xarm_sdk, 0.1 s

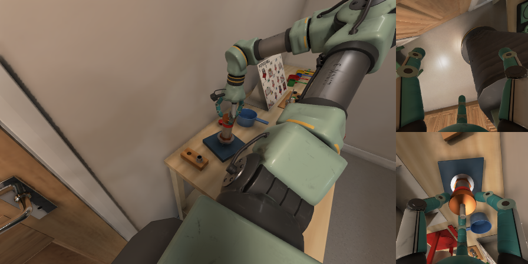R 227 -593 179, 0 0 -100, 51 -86 0, 53, tips 0 -34 147, 31 18 146, -28 17 147. L 282 136 222, 0 0 -100, 0 -100 0, 142, tips 0 82 147, 71 -41 147, -71 -41 147. Base. Head -59 41. Camera 67 -74 552, 39 -64 -66, -85 -52 0
right.set_servo_cartesian([227.1, -593.4, 178.9, 179.9, 0.0, 30.7])
right.set_gripper_position(314)
right.move_thumb(0.0, -33.7, 146.5)
right.move_index(31.2, 18.0, 146.4)
right.move_middle(-28.4, 17.0, 146.6)
left.set_servo_cartesian([282.4, 136.2, 221.6, -179.9, 0.1, 0.0])
left.set_gripper_position(850)
left.move_thumb(0.0, 82.0, 146.6)
left.move_index(71.1, -41.1, 146.5)
left.move_middle(-71.1, -41.0, 146.5)
base.move(0.0, 0.0, 0.0)
head.move(-58.6, 41.0)

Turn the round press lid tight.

right.set_servo_cartesian([227.3, -593.9, 178.7, 180.0, 0.1, 15.8])
right.set_gripper_position(210)
right.move_thumb(0.0, -23.1, 143.6)
right.move_index(16.1, 8.9, 141.9)
right.move_middle(-18.0, 10.1, 142.6)
left.set_servo_cartesian([282.3, 136.2, 221.6, -179.9, 0.1, 0.0])
base.move(-0.1, 0.1, 0.0)
